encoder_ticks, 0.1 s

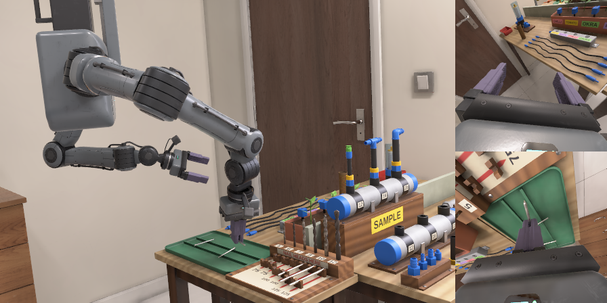R joints 72 64 -104 105 -55 2 26, 385 -295 855, -6 31 -95, -98 -19 0, 3. L joints -37 19 -29 134 34 -21 143, 375 181 957, 94 -1 -35, -19 -85 -49, 94. Torso joints 480. Base. Camera 143 -1583 1294, 18 97 -15, 98 -19 -7
2867,2778,870,3238,1424,2068,2342,3,1626,2259,1722,3569,2440,1813,3675,94,480,0,0,2048

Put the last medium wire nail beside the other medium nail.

2866,2825,865,3225,1487,2054,2487,0,1627,2258,1722,3572,2442,1811,3672,94,478,0,0,2048
